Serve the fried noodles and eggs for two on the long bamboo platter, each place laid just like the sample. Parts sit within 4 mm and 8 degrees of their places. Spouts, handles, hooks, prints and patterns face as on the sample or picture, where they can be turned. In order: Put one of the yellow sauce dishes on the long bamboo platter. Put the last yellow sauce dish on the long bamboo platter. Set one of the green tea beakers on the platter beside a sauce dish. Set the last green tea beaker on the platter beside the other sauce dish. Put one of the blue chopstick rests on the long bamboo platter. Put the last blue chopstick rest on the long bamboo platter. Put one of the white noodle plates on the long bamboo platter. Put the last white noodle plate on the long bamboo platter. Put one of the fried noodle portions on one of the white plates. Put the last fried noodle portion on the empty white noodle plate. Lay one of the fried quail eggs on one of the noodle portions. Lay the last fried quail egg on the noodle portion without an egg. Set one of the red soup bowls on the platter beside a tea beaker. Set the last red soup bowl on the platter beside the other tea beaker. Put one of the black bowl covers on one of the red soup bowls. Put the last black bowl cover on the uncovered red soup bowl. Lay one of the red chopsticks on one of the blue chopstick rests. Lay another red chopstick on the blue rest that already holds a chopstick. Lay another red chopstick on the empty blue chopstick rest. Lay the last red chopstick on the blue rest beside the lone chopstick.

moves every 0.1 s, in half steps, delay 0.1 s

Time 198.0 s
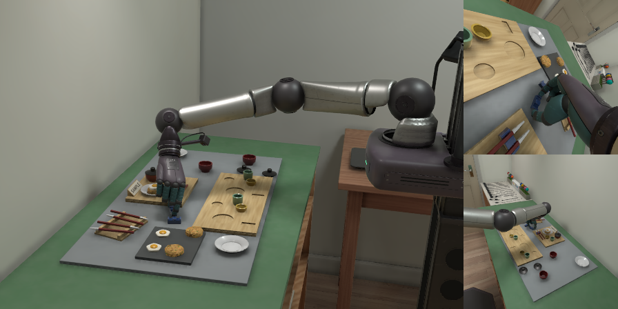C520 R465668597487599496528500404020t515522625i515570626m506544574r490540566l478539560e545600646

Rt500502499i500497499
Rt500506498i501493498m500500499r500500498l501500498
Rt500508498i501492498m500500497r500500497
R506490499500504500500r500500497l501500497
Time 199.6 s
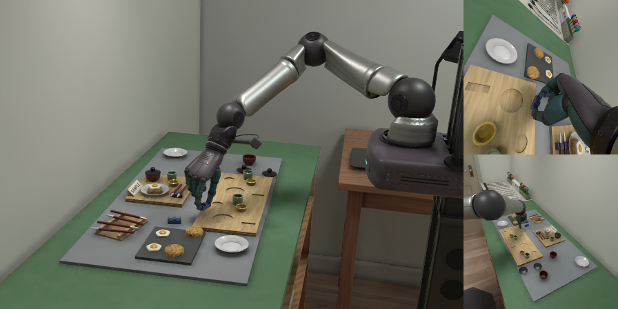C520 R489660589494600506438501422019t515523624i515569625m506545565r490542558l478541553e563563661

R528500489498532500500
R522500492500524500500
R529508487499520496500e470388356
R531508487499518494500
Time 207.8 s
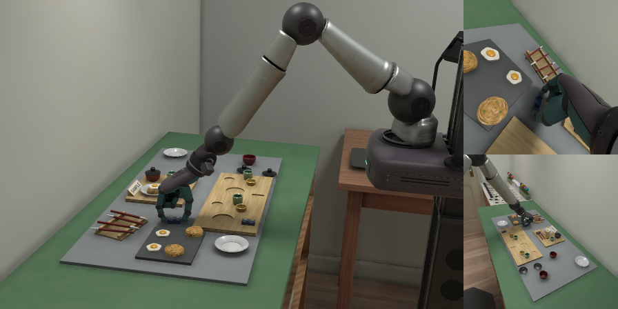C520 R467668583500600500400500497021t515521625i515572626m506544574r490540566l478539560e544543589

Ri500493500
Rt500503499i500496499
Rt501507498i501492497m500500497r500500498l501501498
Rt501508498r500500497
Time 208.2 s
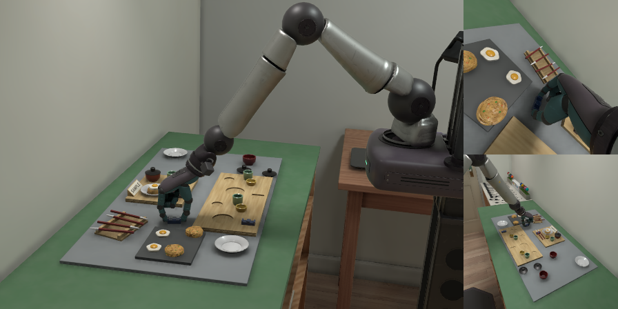C520 R467668584500600500400500497019t515522625i515569626m506544574r490540566l478539559e544543589

R504488503t501509498i501492498m500500497r500500497l501500497
R506470503m500500497r500500497l500500498
R516448511498502500500m500500497r500500497l500500498
R534430523498504500500t500508499m500500497r500500497l500500498
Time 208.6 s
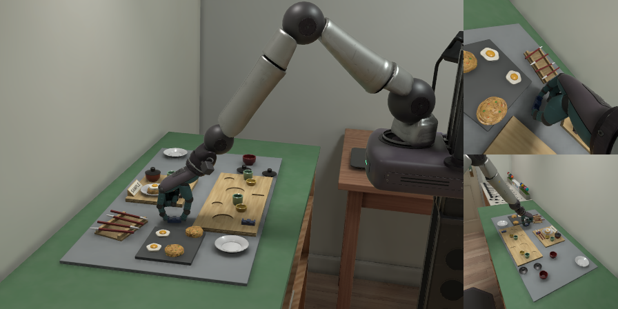C520 R467666584500600500400500497018t515523624i515569625m506544570r490540562l479540556e546540589

R559428541500506500500
R583438558500508500500m500500497r500501498l500501498
R600458573500510500500
R611476580500512500500
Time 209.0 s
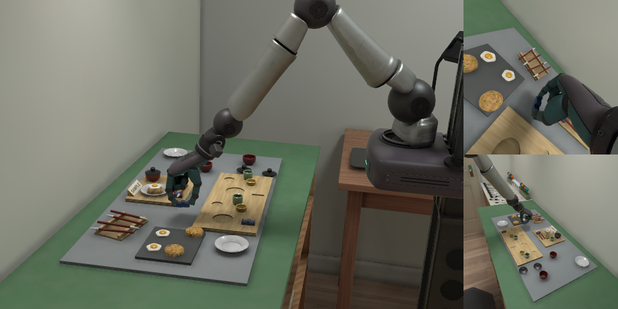C520 R476655590500600500400500500018t515523624i515569625m506544566r490540559l478540554e555529594

R615488582500512500500m500501499r500501499l500501499
R617496583500512500500
R617498583500512500500
R617498585500512498500r499501499
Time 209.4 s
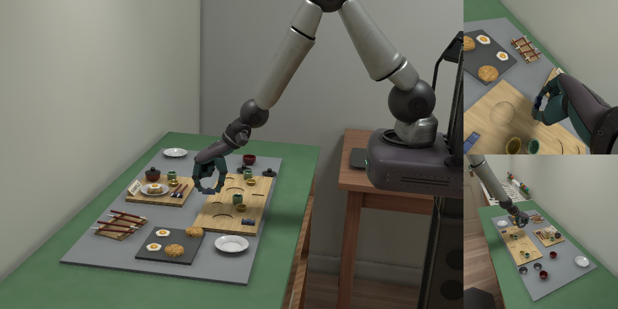C520 R494653603499600500400499507019t515523624i515569625m506545565r490541558l478541553e562522601

R617500585500514498500
R619502583498514498500
R612512578498512500500e525490551
R601528570500510500500e503506551
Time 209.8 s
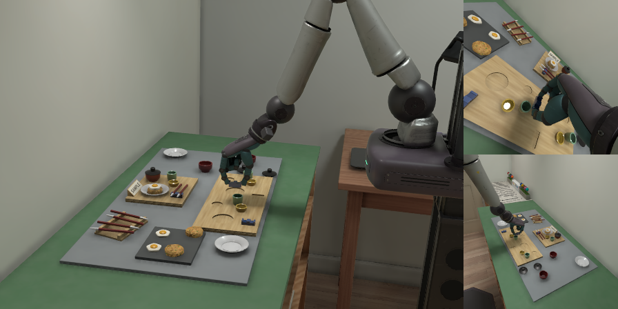C520 R514654617500600500401500515019t515523624i515569625m506545565r490542558l478542552e568519610

R579544555500508500500e480522543
R552552536
R529544520
R515528509
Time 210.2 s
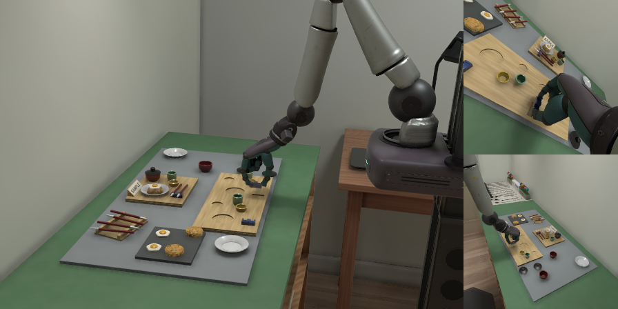C520 R523660624500600500402500518019t515523624i515569625m506545565r489542558l478542552e564523616

hold
hold
hold
hold
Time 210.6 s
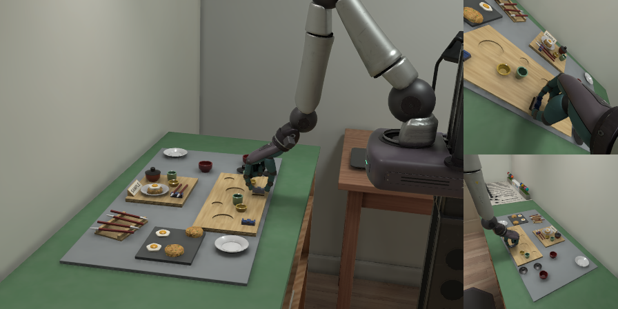C520 R524663625500600500402500518019t515523624i515569625m506545565r489542558l478542552e563524617

hold
hold
R500498500
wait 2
R500504500500504500500
R500508500500508500500
R500512500500510500500
R500512500
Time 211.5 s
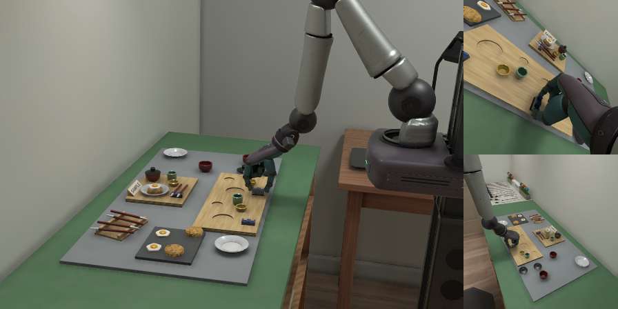C520 R524664625500600500402500521019t515523624i515569625m506545565r489542558l478542552e561525616

R502512500
R502510500
hold
hold
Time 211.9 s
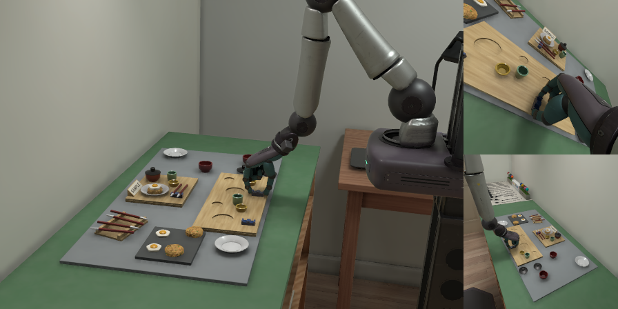C520 R524666625500600500403500523019t515523624i515569625m506545565r489542558l478542552e559527615

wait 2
Rt500504499i500496499
Rt499500500i500499500
Rt500498500i500502500
Rt500496500i500504500
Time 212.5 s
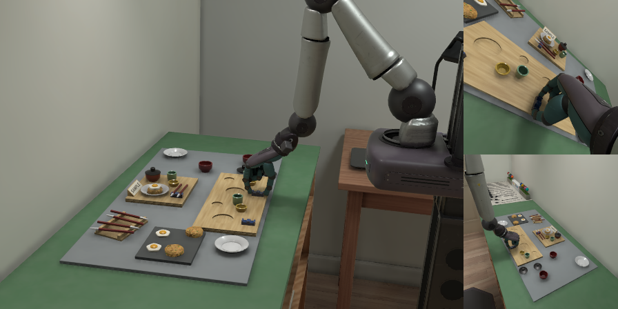C520 R524666625500600500403500523020t514522624i515569625m506545565r489542558l478542552e559527615

Rt500490500i500511500m500499502r500500502l500500501
Rt500480500i500522500m500499505r500500503l501498503
Rt500476500i500527500m500500506r500500504l500499503
Rt501482499m500500506r500500504l501498503
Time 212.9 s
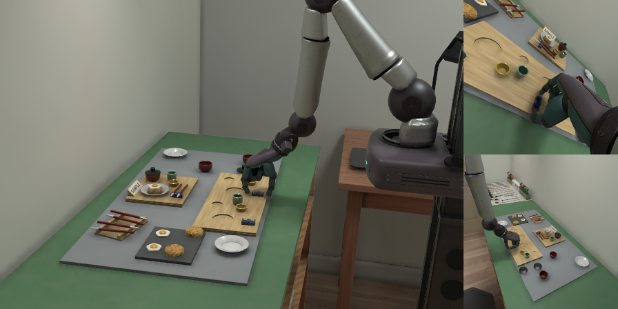C520 R524666625500600500403500523044t514506625i515588626m506544568r490542560l478540555e559527615

Rm500500504r500500502l501498503
Rm500500503r500500502l501499503
R500488502500502502500t500499500r500500502
R497470508
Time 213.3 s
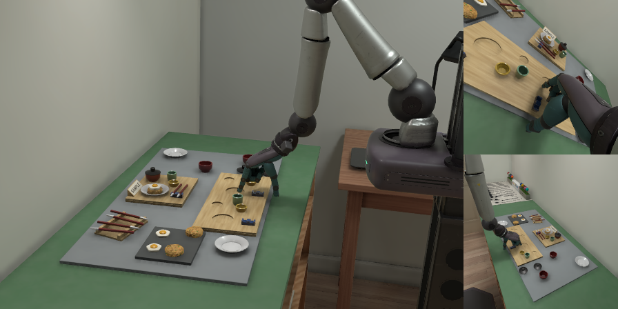C520 R524665625500600500403500523064t515493624i515600625m506544574r490542564l479539559e559527615

R483456527500508502500r500499501l500500501
R461454556500516502500
R438464584499524504500r500499501
R422480606497528504500
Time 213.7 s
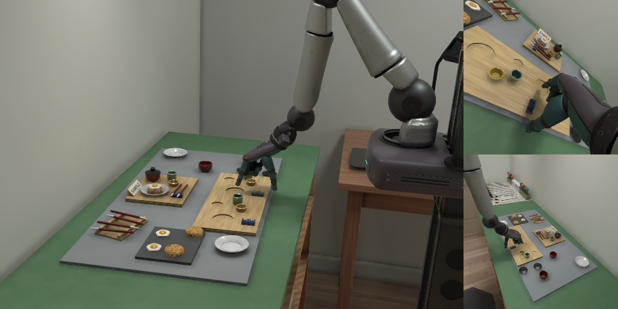C520 R520660629499600500404499528064t515493624i515600625m506544574r490541565l479539559e565523616

R413490616497532506500
R410496622497532506500
R410498622497534506500
R410498624497534506500
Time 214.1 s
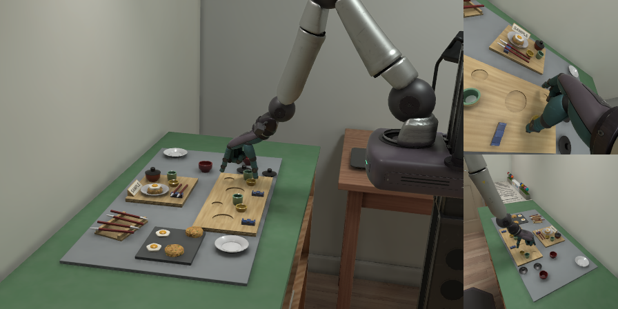C520 R506658647497600498410498543064t515493624i515600625m506544574r490540566l478539559e562527623

R410498622495534503500
R410498624495534503500
R410498622495534505500
R410498622497534506500
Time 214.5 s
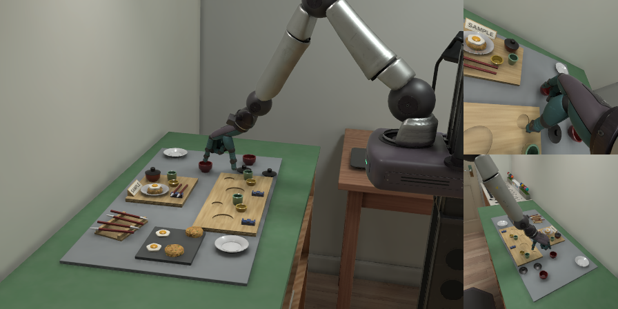C520 R492658666495600496419498559064t515493624i515600625m506544574r490540566l478539559e558534629

R410498622497534506500
R408498621497534504500
R408498621495534503500
R408496621495532503500
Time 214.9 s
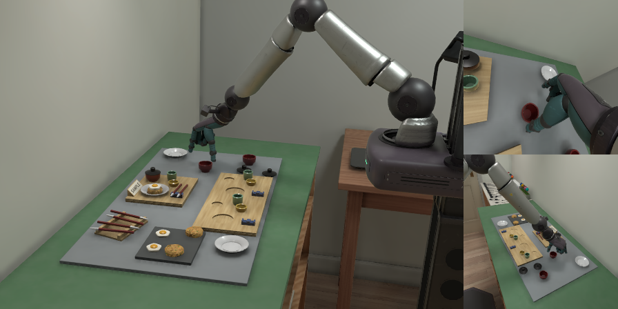C520 R477658685492600495432498573064t515493624i515600625m506544574r490540566l478539559e550546633

R411498618495532505500
R414498614495532505500
R428508594497526504500
R447518569497520504500
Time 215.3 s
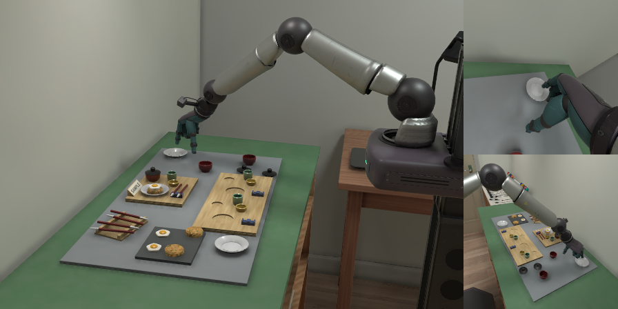C520 R463659704489599493446500584064t515493624i515600625m506544574r490540566l478539559e544564638

R468524541500512502500
hold
R493508507
hold
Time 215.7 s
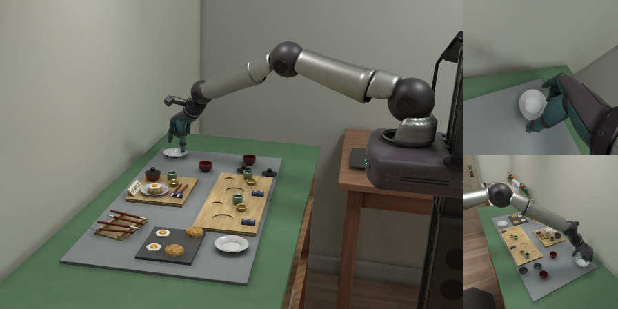C520 R457662711488599493452501588064t515493624i515600625m506544574r490540566l478539559e542575640

hold
hold
hold
R502510500
R504524501
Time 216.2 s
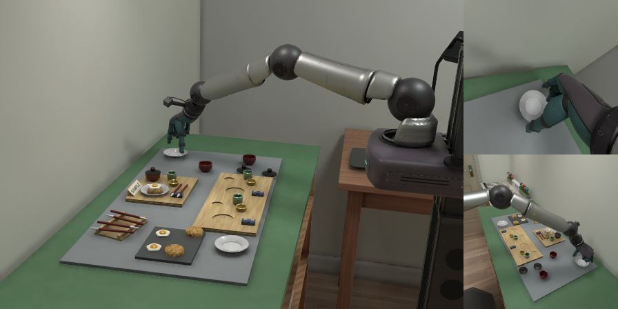C520 R457662711488599493452500588064t515493624i515600625m506544574r490540566l478539559e542575640

R504532501
R504530499
R502520498
hold
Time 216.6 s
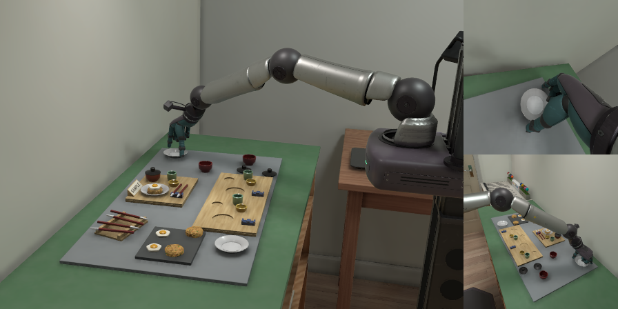C520 R457667711488599493452500588064t515493624i515600625m506544574r490540566l478539559e542579641

hold
hold
Rt500506500i500497500
Ri500497500
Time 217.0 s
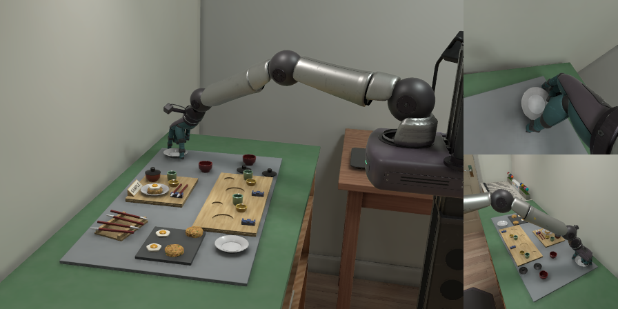C520 R457668711488599493452500588061t515494624i515598626m506544574r490540566l478539559e542579641

Rt500505500
Rt500505500i500503499
Rt500504501i500505499
Rt500508501i501500500m500500497r500500498l501501498
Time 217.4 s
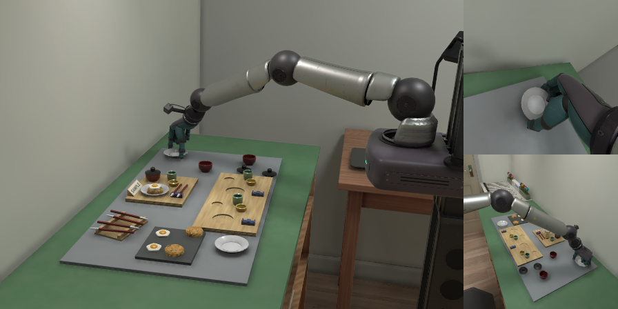C520 R457668711488599493452500588055t515500624i515595627m506544574r490540566l478539559e542580641

R502494498t500506501i500498501r500500497
R505482497t500506501m500500497r500500497l501500497
R507464493t500505500i500496501m500500497r500500497l500500498
R517446477m500500497r500500497l500500498
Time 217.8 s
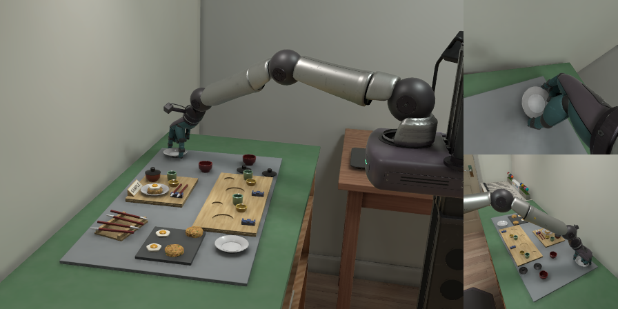C520 R457666711488599493452500588052t515502625i515596627m506544570r490540562l479539556e542577641

R528438458500502500500m500500497r500500497l500500498
R546444429500504500500m500500497r500501497l501501498
R562458406500506500500m500500497l501501498
R574476386500506500500
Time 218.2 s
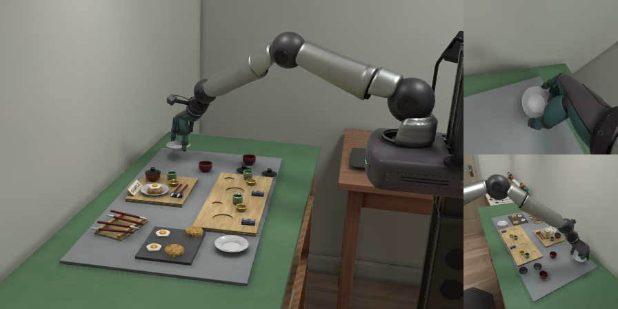C520 R463658703488599494453500588052t515503625i515596627m506544566r490541559l479540554e542561633

R579488378500506500500m500501498r500501498l500501499
R582494375500506500500
R582498375500506500500
R584498375500506498500
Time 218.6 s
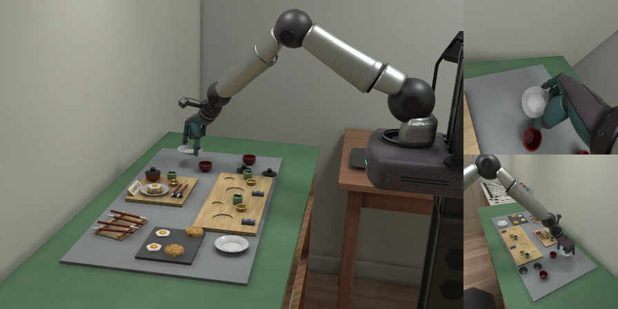C520 R475656683487599494456499590053t515503625i515596627m506545564r490542557l479541553e543547616

R584500375500506498500
R584498375498506498500
R582498375498508500500
R582498375
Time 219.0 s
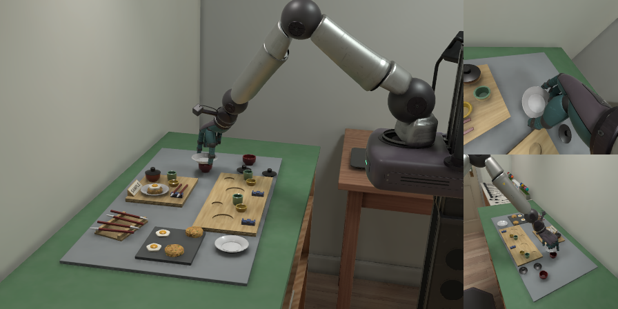C520 R487656664487599495459500591053t515503625i515596627m506545564r490542557l479541552e546540597

R582500375500506500500
R582500377500506500500
R579502382500506498500
R570510397500506500500
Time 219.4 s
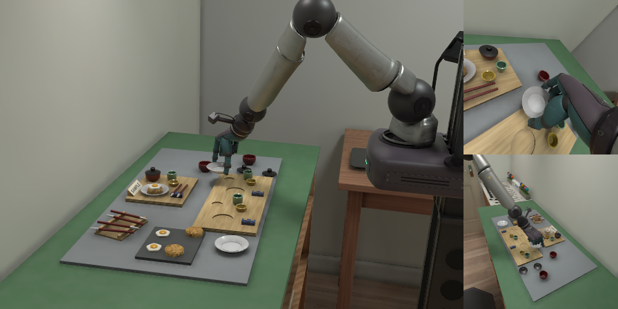C520 R500656644487599495462499592053t515503625i515596627m506545564r490542557l479541552e551537577

R559520413t501505501i499496501
R541532441500504500500
R527536464
R513528484
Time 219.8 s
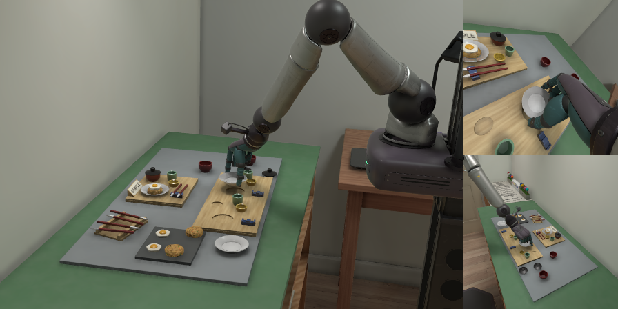C520 R507660633486599496464499593053t516503625i514596626m506545564r490542557l479541552e554540564

hold
R504504499498500500500
R502500500
hold
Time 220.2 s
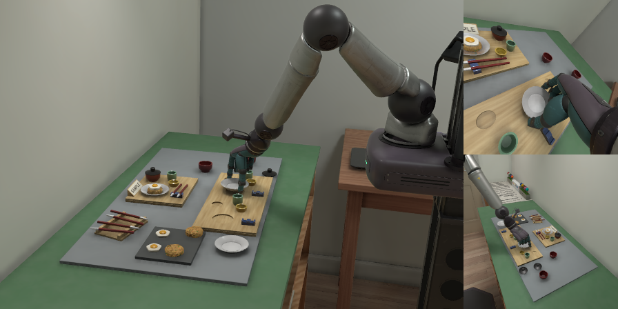C520 R508662632487599495464500593052t516503625i514596626m506545564r490542557l479541552e553541564

hold
R502504500
R504510499500500498500
R504514499
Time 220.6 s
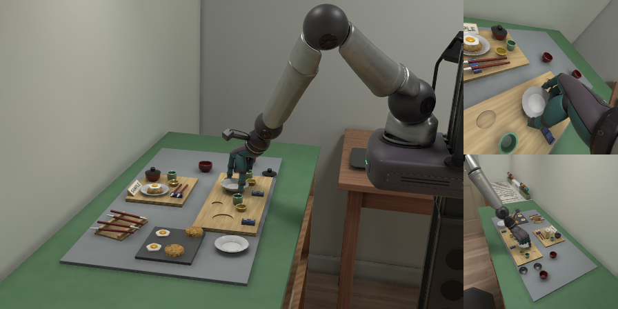C520 R508663632487599495464500593052t516503625i514596626m506545564r490542557l479541552e553542564

R503514496502500498500
R502512498
R502510500t499505500i501496501
hold
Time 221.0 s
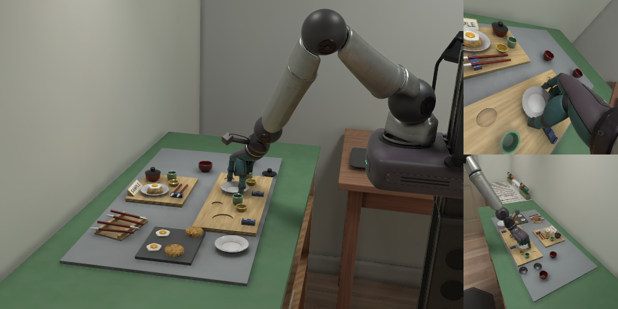C520 R508665631488599496464499593052t515503625i515596626m506545564r490542557l479541552e552544562

hold
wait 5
R504498501
hold
hold
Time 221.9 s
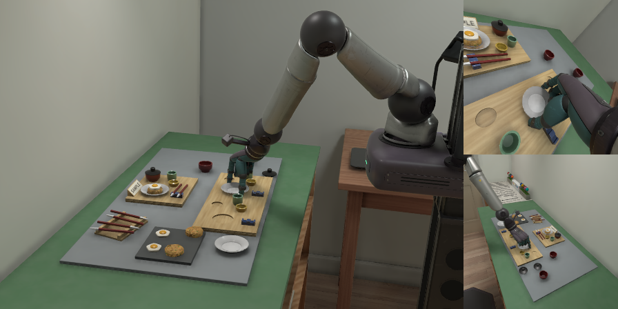C520 R508666631488599496464499593052t515503625i515596627m506545564r490542557l479541552e552545562

hold
Rt501503500i500497501
R502500502t500501500i500499500
Rt500499500i500501500
Rt500498500i500503499
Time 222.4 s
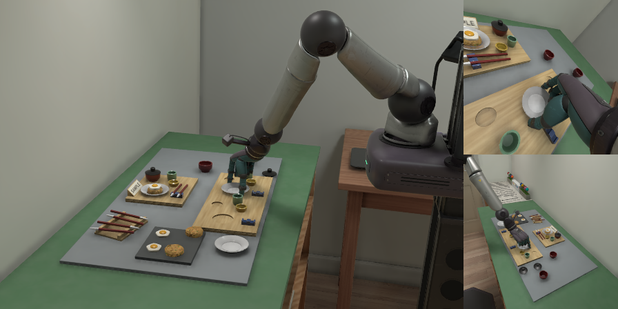C520 R508666631488599496464499593053t515502625i515596627m506545564r490542557l479541552e552545562

hold
Ri500503499
hold
Ri500504499
Ri500505499
Ri500504499
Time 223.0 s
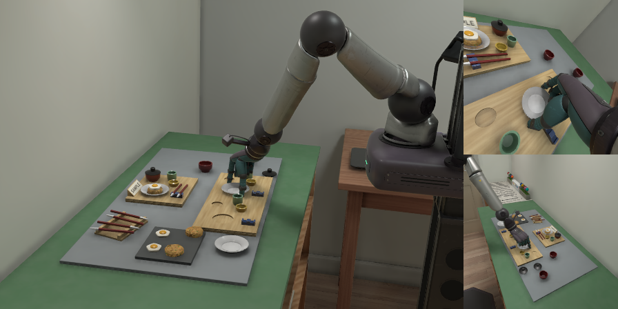C520 R508666631488599496464499593057t515500625i515599626m506545564r490542557l479541552e552545562

Rt500494500i499500500m500499503r500500502l500499502
Ri500499500m500499506
Rt500495500m500499507r500498506l501498503
Rt500498500i500502500m500500506r500499505l501498503
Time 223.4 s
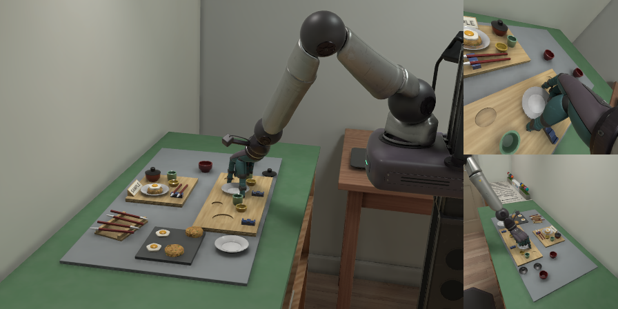C520 R508666631488599496464499593061t515494625i515597626m506544570r490541560l479540555e552545562

R502494500t500499500r500500503l501499503
R503480496m500500502r500500502l500500502
R502460488500498500500r500500502l500500502
R501446462500492498500i500501500
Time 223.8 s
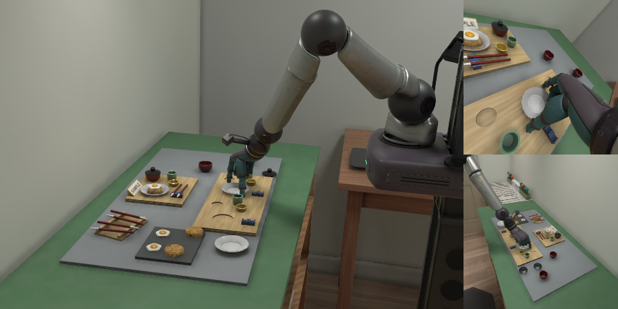C520 R508663630488599496464499593064t515493625i515601625m506544574r490541565l479539559e553543561

R499442429502484498500r500500501l500500501
R497456394503478496500
R496472369505474495500
R494486357505472495500
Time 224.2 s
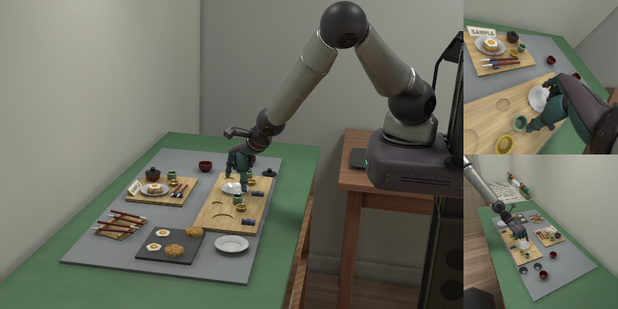C520 R508656617490599497455499589064t515493625i515601625m506544574r490541566l479539559e564539551

R495494353505470495500
R495498353505470495500
R495498353503470494500
R495500353503470494500e576514443
